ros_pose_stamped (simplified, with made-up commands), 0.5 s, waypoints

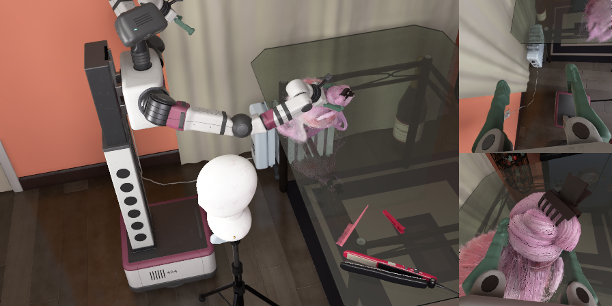R 751 -145 215, 82 27 -51, 2 -90 -43, 82. L 242 276 389, 61 23 -76, 31 -95 -5, 100. Camera 103 -1739 1480, 10 74 -67, 98 -19 -6
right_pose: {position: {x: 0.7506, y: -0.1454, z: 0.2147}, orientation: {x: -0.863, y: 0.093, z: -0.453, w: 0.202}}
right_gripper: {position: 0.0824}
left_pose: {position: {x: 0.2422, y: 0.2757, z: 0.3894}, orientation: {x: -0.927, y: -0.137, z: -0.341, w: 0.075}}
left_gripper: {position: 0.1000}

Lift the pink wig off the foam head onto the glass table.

right_pose: {position: {x: 0.7507, y: -0.1708, z: 0.1547}, orientation: {x: -0.863, y: 0.096, z: -0.453, w: 0.201}}
right_gripper: {position: 0.0735}
left_pose: {position: {x: 0.2422, y: 0.2758, z: 0.3891}, orientation: {x: -0.927, y: -0.137, z: -0.341, w: 0.075}}
